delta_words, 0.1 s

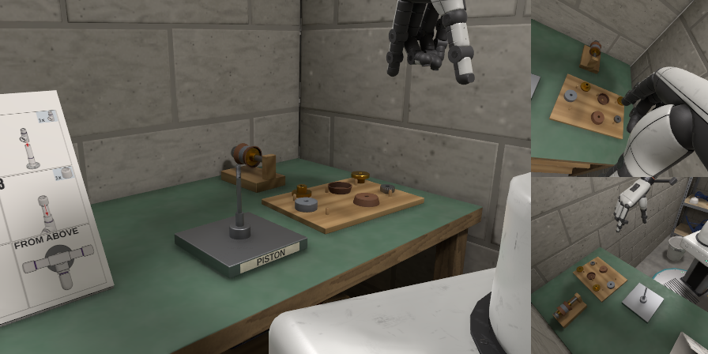R 245 45 733, 0 100 0, -34 0 94, 113, tips 21 -15 175, 24 148 177, 6 90 157, -17 93 163, -37 112 155. Base. Camera 1095, 0 28 96, 100 1 0

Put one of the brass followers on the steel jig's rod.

R right 0 close 13t500500500i498501499m503472456r503463436l508441436
